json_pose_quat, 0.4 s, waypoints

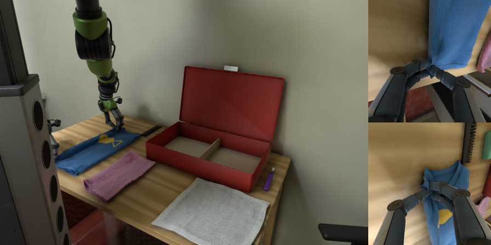R 475 -270 29, -29 -30 -91, -64 -65 42, 0, tips 0 -6 141, 12 7 144, -12 8 144. L 246 -38 29, -30 -30 -91, -64 -65 42, 0, tips 0 6 142, 12 -6 145, -12 -6 144. Base. Camera -679 -292 527, 89 -24 -39, -25 -97 2
{"right": {"position": [0.475, -0.270, 0.029], "rotation": [0.198, 0.904, -0.371, -0.081], "gripper": 0.000, "thumb": [0.000, -0.006, 0.141], "index": [0.012, 0.007, 0.144], "middle": [-0.012, 0.008, 0.144]}, "left": {"position": [0.246, -0.038, 0.029], "rotation": [0.198, 0.904, -0.369, -0.083], "gripper": 0.000, "thumb": [0.000, 0.006, 0.142], "index": [0.012, -0.006, 0.145], "middle": [-0.012, -0.006, 0.144]}, "base": [0.000, 0.000, 0.000]}

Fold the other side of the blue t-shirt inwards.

{"right": {"position": [0.476, -0.269, 0.030], "gripper": 0.010, "thumb": [0.000, -0.016, 0.145], "index": [0.012, 0.016, 0.146], "middle": [-0.012, 0.016, 0.146]}, "left": {"position": [0.247, -0.037, 0.030], "rotation": [0.201, 0.904, -0.369, -0.083], "gripper": 0.021, "thumb": [0.000, 0.020, 0.146], "index": [0.012, -0.019, 0.147], "middle": [-0.012, -0.019, 0.147]}}
